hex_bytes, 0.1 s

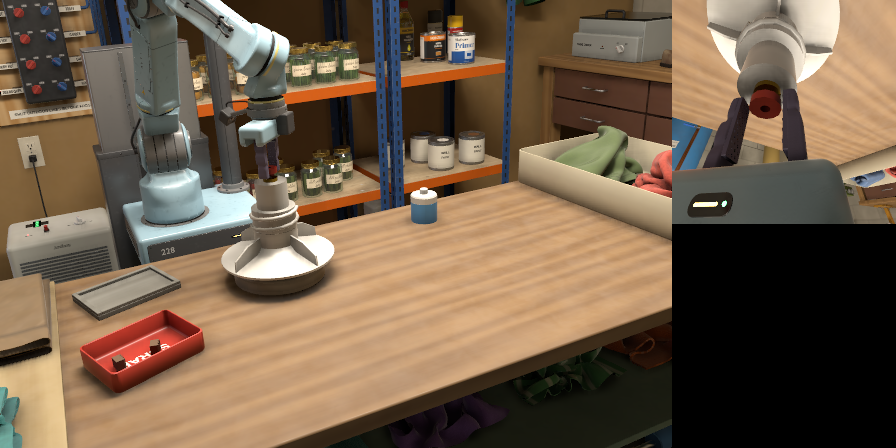R -133 310 1096, 0 100 0, 31 0 95, 35. Base. Camera 521, -2 37 93, 100 6 0

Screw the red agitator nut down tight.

82E7F68048047F8586834800800800
